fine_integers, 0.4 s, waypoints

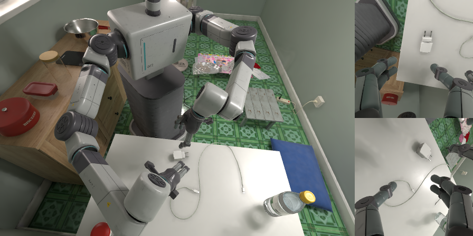R 623 -312 111, -15 45 -88, -7 88 47, 70, tips 0 -45 145, 12 43 147, -12 43 146. L 508 -194 129, -21 -27 -94, 85 -53 -4, 69, tips 0 44 145, 12 -43 147, -12 -43 147. Camera 747 -425 697, -45 39 -80, 63 78 3
62251,-31168,11085,1582,-29253,-7169,7027,0,-4479,14508,1151,4261,14701,-1152,4254,14613,50794,-19422,12900,25959,14418,-4760,6935,0,4373,14515,1152,-4283,14688,-1151,-4261,14663

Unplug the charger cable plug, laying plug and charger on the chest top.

62296,-31158,11047,1584,-29247,-7162,7087,0,-4521,14505,1152,4307,14653,-1151,4290,14614,50576,-19323,13131,25984,14427,-4801,6995,0,4309,14504,1151,-4320,14689,-1151,-4278,14659
